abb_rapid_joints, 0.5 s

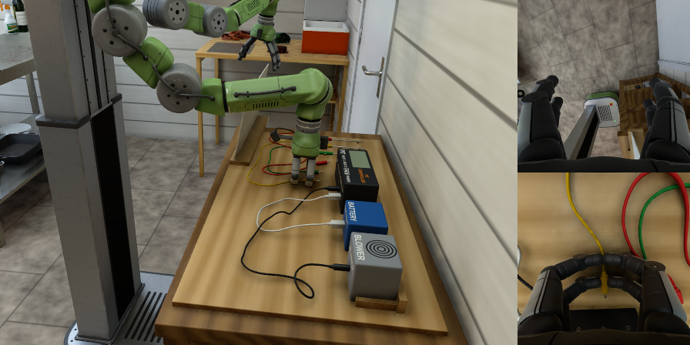R joints -13 8 23 66 138 122 60, 508 -93 12, -4 0 -100, -3 100 0, 0, tips 18 -7 131, 18 5 132, -18 11 129, -18 -10 129. L joints 57 -4 68 46 117 136 -127, 298 612 168, -14 13 -98, 95 -25 -17, 126, tips 18 74 147, 18 -74 147, -18 -74 147, -18 74 147. Torso joints 829. Base. Camera 518 -1112 535, -11 89 -44, 99 13 3
T_ROB_R: MoveAbsJ [-13.2,7.5,23.5,65.8,138.3,122.4,59.6], vmax, fine, tool0;
T_ROB_R: g_MoveTo 0.0;
T_ROB_R: Set_thumb [18.2,-6.8,130.9];
T_ROB_R: Set_index [18.4,5.3,131.5];
T_ROB_R: Set_middle [-18.4,10.6,129.3];
T_ROB_R: Set_ring [-18.4,-10.1,129.2];
T_ROB_L: MoveAbsJ [56.7,-4.2,68.3,45.6,117.4,136.4,-126.8], vmax, fine, tool0;
T_ROB_L: g_MoveTo 126.1;
T_ROB_L: Set_thumb [18.4,74.0,146.6];
T_ROB_L: Set_index [18.4,-74.1,146.5];
T_ROB_L: Set_middle [-18.4,-74.1,146.5];
T_ROB_L: Set_ring [-18.4,74.0,146.5];
Set_torso [829.3];
Set_base [0.0,0.0,0.0];

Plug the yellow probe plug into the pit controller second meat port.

T_ROB_R: MoveAbsJ [-13.5,9.8,28.6,61.1,124.0,132.4,51.5], vmax, fine, tool0;
T_ROB_R: Set_thumb [18.2,7.4,120.4];
T_ROB_R: Set_index [18.4,-17.4,113.9];
T_ROB_R: Set_middle [-18.4,-9.1,116.5];
T_ROB_R: Set_ring [-18.4,9.7,116.4];
T_ROB_L: MoveAbsJ [56.6,-4.1,68.3,45.5,117.4,136.4,-126.7], vmax, fine, tool0;
